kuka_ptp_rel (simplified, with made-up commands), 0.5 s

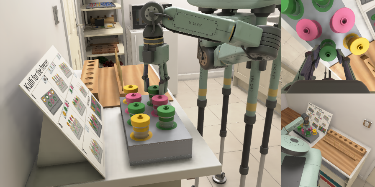R joints -64 108 68 106 66 105 115, 656 57 980, 0 0 -100, 30 -96 0, 49. Torso joints 576. Base. Camera 1230 656 1296, -60 -71 -37, -75 66 -4

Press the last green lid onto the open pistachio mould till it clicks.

PTP_REL {A1 0.18, A2 0.25, A3 -0.21, A4 -0.51, A5 -0.21, A6 0.32, A7 0.15}
GRIP(39.7)
